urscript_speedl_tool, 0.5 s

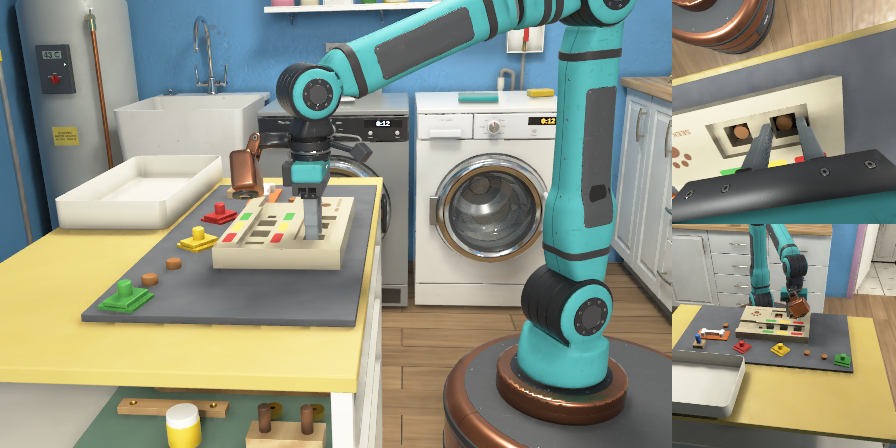R -45 334 1019, 0 100 0, -10 0 -99, 34. Camera 385, -1 30 95, 100 3 0

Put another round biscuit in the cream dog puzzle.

speedl(in_tool([-0.022, 0.016, -0.060, 0.00, 0.00, 0.00]), a=5)
rq_move(176)
